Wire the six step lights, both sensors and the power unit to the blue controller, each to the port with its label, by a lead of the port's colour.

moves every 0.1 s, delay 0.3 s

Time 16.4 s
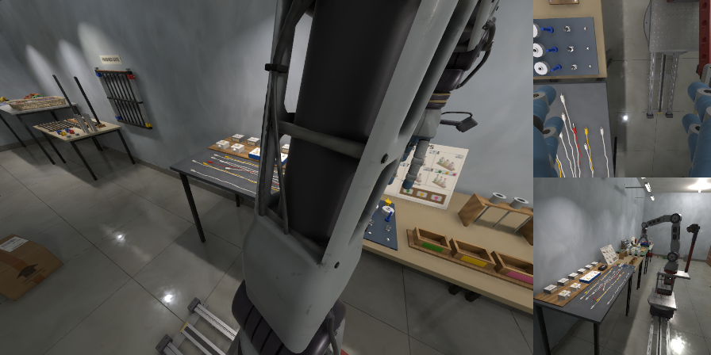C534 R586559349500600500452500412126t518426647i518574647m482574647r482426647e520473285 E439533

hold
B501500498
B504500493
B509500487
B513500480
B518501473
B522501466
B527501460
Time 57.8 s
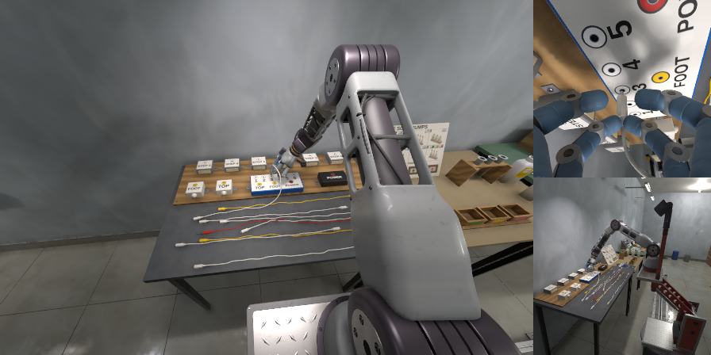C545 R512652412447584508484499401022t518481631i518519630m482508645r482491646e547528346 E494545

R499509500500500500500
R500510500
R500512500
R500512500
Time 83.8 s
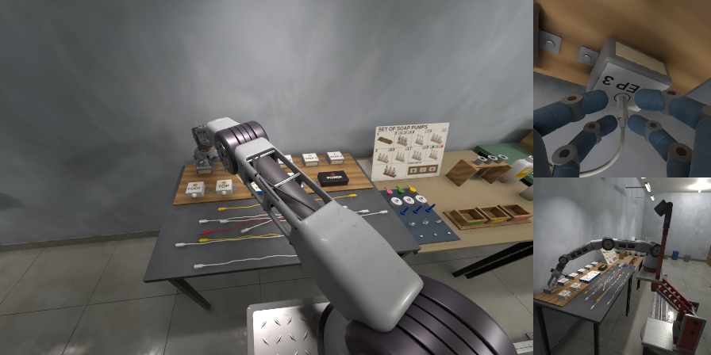C545 R418652433470587539419499441022t518481631i518519630m482513646r482487646e488561337 E494545

R508466489
R506474491498501500500
R507482487494504502500
R509488481490507504500
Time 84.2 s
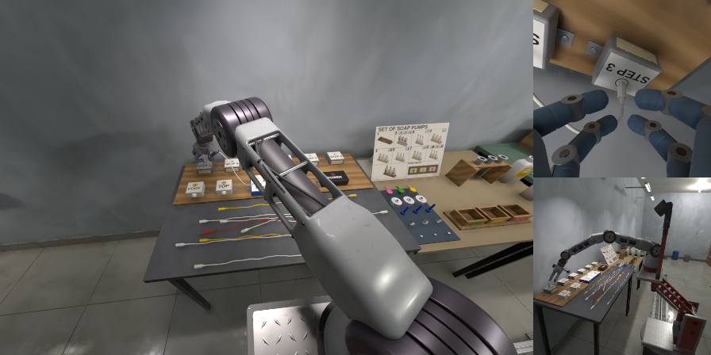C545 R421639428470587540419499441022t518481631i518519630m482513646r482487646e490542333 E494545

R510497478487509505500
R509504477486510506500
R508507476485510506500
R507506476485511506500
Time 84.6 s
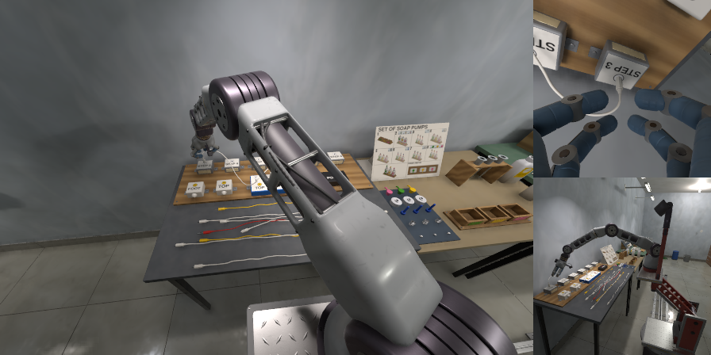C545 R425632421469589533415489448022t518481631i518519630m482513646r482487646e493533331 E494545

R507505477486511507500
R506504477486510507500
R505503477485510506500
R504503476485510506500
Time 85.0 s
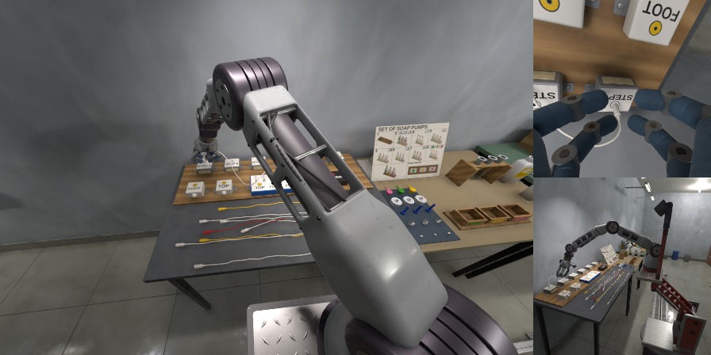C545 R428634410465592518410472467022t518481631i518519630m482513646r482487646e496529331 E494545

R505503477486511506500
R504503477486511506500
R503503477486510506500
R503504476485510506500
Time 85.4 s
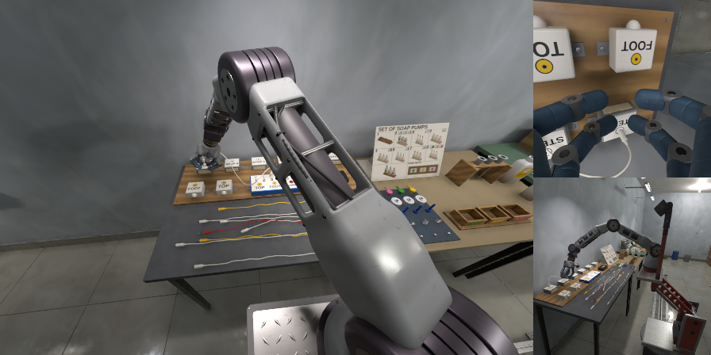C545 R430636400458590505410458489022t518481631i518519630m482513646r482487646e499526331 E494545

R503504477485510505500
R503505477486510505500
R503505477486511505500
R503505478485511505500
